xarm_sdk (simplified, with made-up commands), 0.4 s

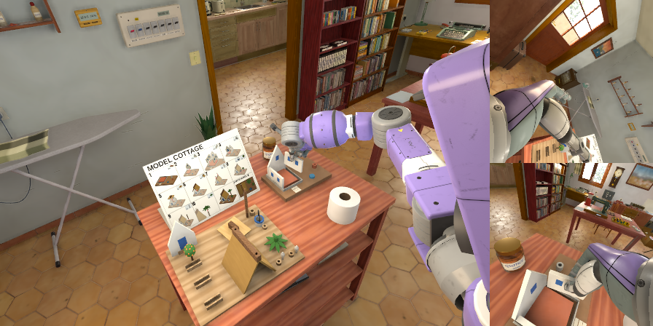R 287 -727 932, 23 -19 -95, -75 -66 -4, 0, tips 15 38 124, 16 56 126, 7 45 63, -10 42 56. L 481 96 1269, 29 -95 -5, -90 -30 31, 96, tips 15 12 123, 21 -106 124, 4 -106 125, -13 -107 122. Base. Camera 379 162 1597, 10 -79 -61, -100 -7 -7
right.set_servo_cartesian([287.2, -726.7, 932.5, -177.3, -17.3, -49.2])
right.set_gripper_position(0)
right.move_thumb(15.1, 38.2, 124.4)
right.move_index(16.3, 56.3, 125.6)
right.move_middle(6.8, 44.9, 63.1)
right.move_ring(-9.9, 42.5, 56.2)
left.set_servo_cartesian([480.7, 95.9, 1268.8, 99.7, -71.5, 7.9])
left.set_gripper_position(850)
left.move_thumb(15.0, 12.0, 123.1)
left.move_index(21.1, -105.6, 124.2)
left.move_middle(4.0, -106.2, 125.3)
left.move_ring(-12.6, -106.9, 121.5)
base.move(0.0, 0.0, 0.0)

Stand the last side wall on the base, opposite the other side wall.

right.set_servo_cartesian([286.4, -729.5, 904.2, -181.4, -18.9, -54.0])
right.move_thumb(16.1, 50.9, 119.6)
right.move_index(18.4, 42.9, 120.7)
right.move_middle(6.8, 44.3, 63.7)
right.move_ring(-9.8, 41.7, 56.7)
left.set_servo_cartesian([480.7, 96.0, 1268.8, 99.6, -71.5, 7.9])
base.move(0.1, 0.1, 0.0)
